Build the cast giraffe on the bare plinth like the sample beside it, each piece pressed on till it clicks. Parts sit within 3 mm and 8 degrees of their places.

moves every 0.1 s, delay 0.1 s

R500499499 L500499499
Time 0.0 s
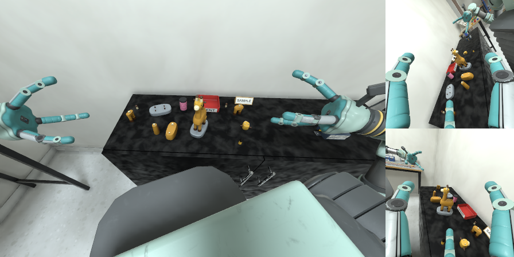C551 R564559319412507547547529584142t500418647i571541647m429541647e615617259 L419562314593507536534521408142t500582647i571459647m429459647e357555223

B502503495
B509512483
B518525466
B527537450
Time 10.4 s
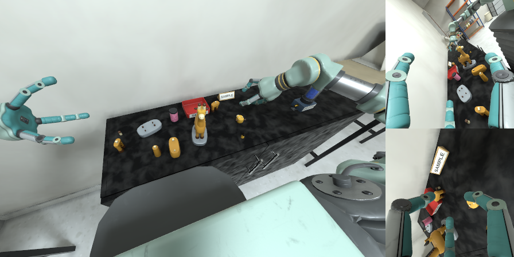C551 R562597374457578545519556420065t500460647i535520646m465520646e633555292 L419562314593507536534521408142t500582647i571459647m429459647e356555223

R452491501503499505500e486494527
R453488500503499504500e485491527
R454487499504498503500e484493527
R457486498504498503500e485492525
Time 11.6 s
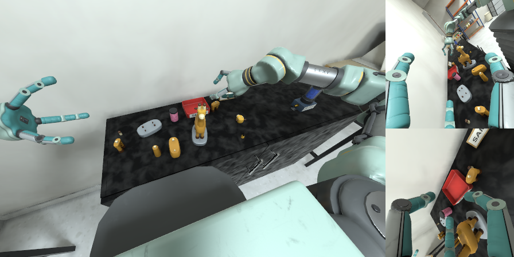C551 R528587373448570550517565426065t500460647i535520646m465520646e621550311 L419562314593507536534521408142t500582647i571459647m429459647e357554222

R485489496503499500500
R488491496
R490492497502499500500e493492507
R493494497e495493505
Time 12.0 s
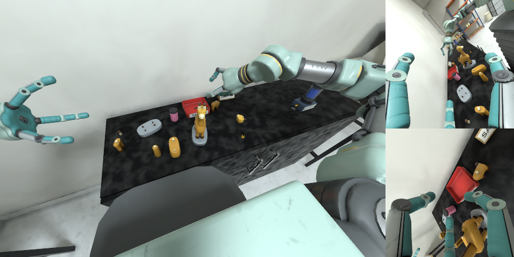C551 R523583373448568551518567428065t500460647i535520646m465520646e619546313 L419562314593507536534521408142t500582647i571459647m429459647e357554222

R495494498e496494504
R497496498501500500500e497495503
hold
hold
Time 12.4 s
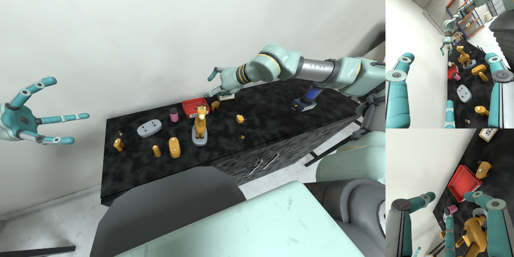C551 R522583372448568552518568429065t500460647i535520646m465520646e618544314 L419562314593507536534521408142t500582647i571459647m429459647e357555222

hold
hold
R505504506499497494500
R509509513498493488500
R513515521495485476500
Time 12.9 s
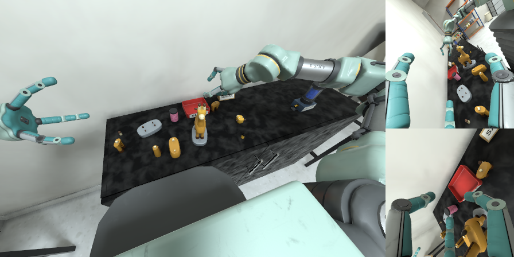C551 R522583372448568552518568429065t500460647i535520646m465520646e618544315 L419562314593507536534521408142t500582647i571459647m429459647e357555222

R515519524491478467500
R515520525488471461500
R514520524485467459500
R514521524482463460500
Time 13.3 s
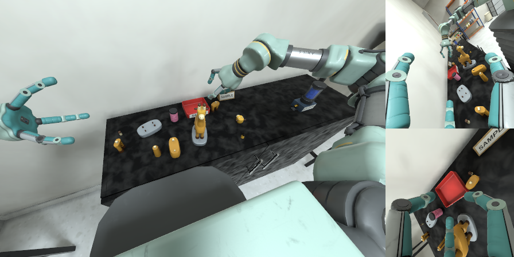C551 R526589379461584538548554431065t500460647i535520646m465520646e610539321 L419562314593507536534521408142t500582647i571459647m429459647e357555222

R513522523480463463500
R513526521481467469500
R511528519484474477500
R508527513489483486500
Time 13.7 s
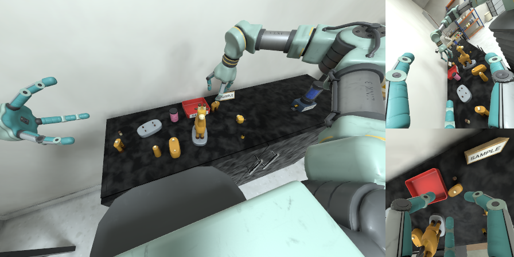C551 R531597385489599511584515449065t500460647i535520646m465520646e591531332 L419562314593507536534521408142t500582647i571459647m429459647e357554222

R506522507
R503516502
R502510500
hold
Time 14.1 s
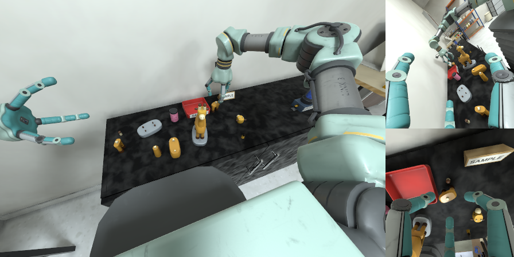C551 R533604388500600500592500461065t500459647i535520646m465520646e581533337 L419562314593507536534521408142t500582647i571459647m429459647e357554222

hold
hold
R501500499
hold
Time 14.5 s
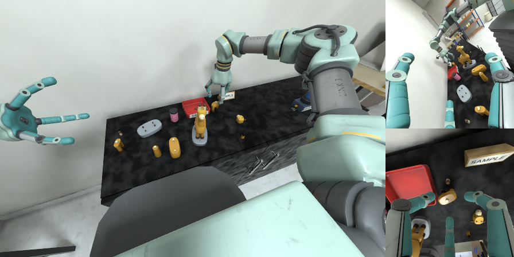C551 R533606388500600500592500461065t500459647i535520646m465520646e581533337 L419562314593507536534521408142t500582647i571459647m429459647e357554222

hold
R501499499
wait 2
R501507500500501500500t500509500i493496500m507496500
R501516500500502500500t500512500i490494500m510494500
R502522500t500508500i493496500m507496500
R502523499500502500500t500506498i492496498m508496498
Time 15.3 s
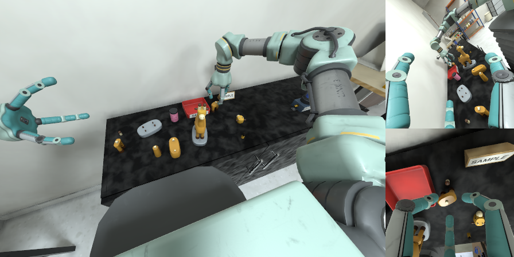C551 R533609388500600500592500460050t500468647i529517646m471517646e581534337 L419562314593507536534521408142t500582647i571459647m429459647e357554222

R501520499t500502500i498499500m502499500
R501515499t500506498i494497498m506497498
Rt500512496i487492495m513492495
R501504499t500501500i498499500m502499500
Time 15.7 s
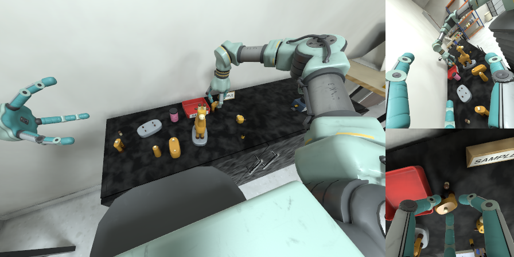C551 R534615388500600500591500459038t500473646i524514645m476514645e581538338 L419562314593507536534521408142t500582647i571459647m429459647e357554222

Rt500505499i493496498m507496498
R501500499t500493502i506504503m494503503
Rt500494502m494503503
Rt500492502i507504503m492504503
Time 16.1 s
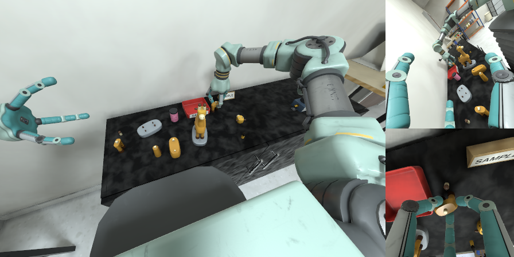C551 R534616388500600500591500459033t500475645i521512645m479512645e581539338 L419562314593507536534521408142t500582647i571459647m429459647e357554222

Rt500502501i499499501m501499501
Rt500512500i490494500m511494500
hold
Rt500503499i496498499m505497498
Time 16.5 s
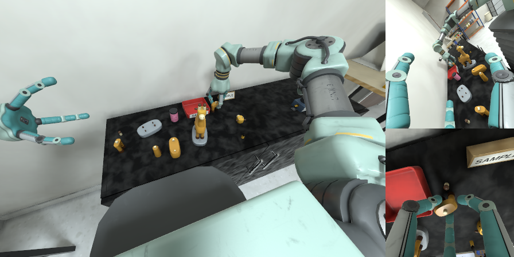C551 R534616388500600500591500459031t500477647i520512647m479512648e581539338 L419562314593507536534521408142t500582647i571459647m429459647e357554222

Rt500508496i489494494m512492493
Rt500516491i480488487m521487486
Rt500522489i475486484m526484483
hold
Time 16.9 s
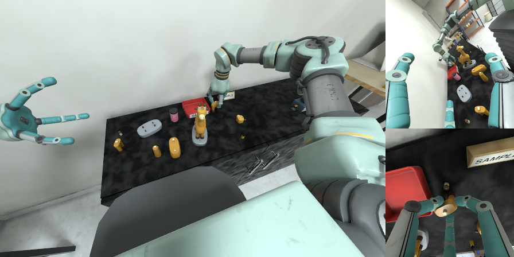C551 R534616388500600500591500459026t500478646i517510645m482511646e581539338 L419562314593507536534521408142t500582647i571459647m429459647e357554222

Ri477487486
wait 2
R500487499
R499474498502500501500
R495453494508501506500
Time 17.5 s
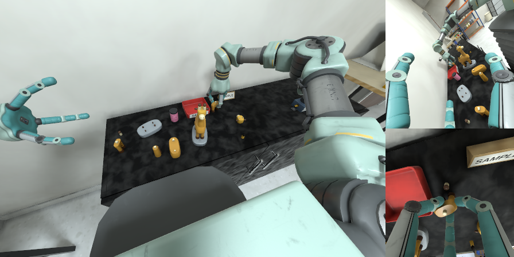C551 R534616388500600500591500459025t500479646i517509645m482511646e581539338 L419562314593507536534521408142t500582647i571459647m429459647e357554222

R490437489515501511500
R484428482523501519500
R477426476529501526500
R470431470533502532500m524483484e561501464
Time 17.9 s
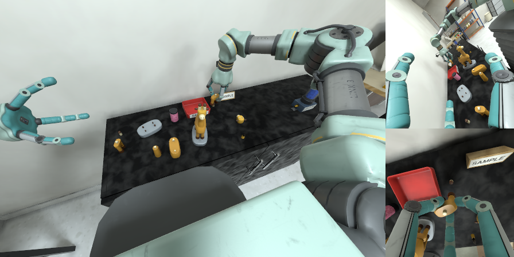C551 R531601387492599512590512459025t500479646i517509645m482511646e589532333 L419562314593507536534521408142t500582647i571459647m429459647e357554222

R462436465533502536500e555510466
R454442460528501538500e542514473
R447446455520499537500
R441451452507497531500
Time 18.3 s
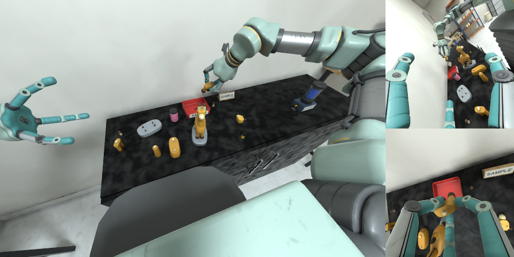C551 R520581379463582543579553468025t500479646i516509645m482511646e606533323 L419562314593507536534521408142t500582647i571459647m429459647e357554222

R438456451495496524500
R437463453480493518500
R438469455468489514500
R442475459459486511500
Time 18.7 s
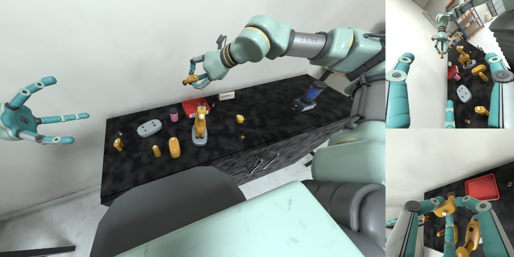C551 R501567366440567544561574472025t500479646i516509645m482511646e605533324 L419562314593507536534521408142t500582647i571459647m429459647e357554222

R445478462454484509500
R446480463453483508500
R445482461453482507500e441511530
R441485458456483506500
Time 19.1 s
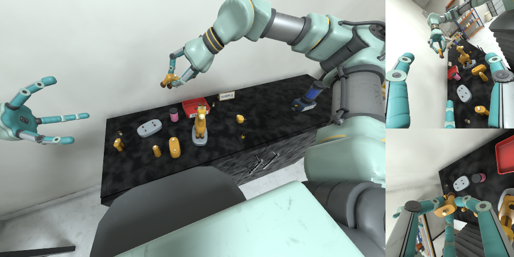C551 R484561354430571504560563450025t500479646i516509645m482511646e592532332 L419562314593507536534521408142t500582647i571459647m429459647e357554222

R439487457461485505500
R446490461471489503500
R457493468481493502500i478488487m524482484
R474495479
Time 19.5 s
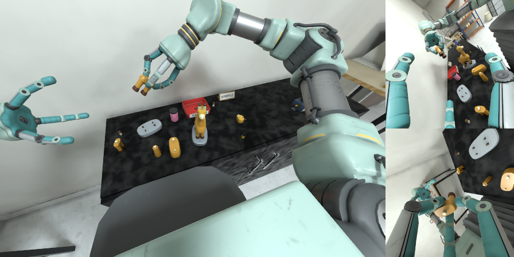C551 R467557341429561465566542438025t500479646i516509645m482511646e574536340 L419562314593507536534521408142t500582647i571459647m429459647e357554222

hold
hold
hold
hold
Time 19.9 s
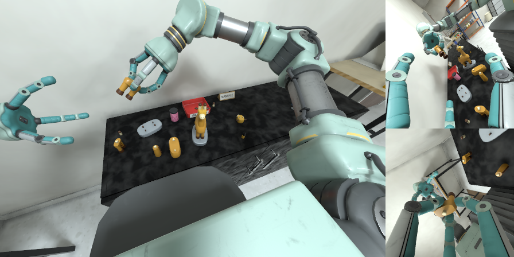C551 R460555335430557458568537437025t500479646i516510645m481510646e568537341 L419562314593507536534521408142t500582647i571459647m429459647e357554222

hold
R496510503506497500500
R491522507513492499500
R485535512525483498500t500521489i479487487m524482484
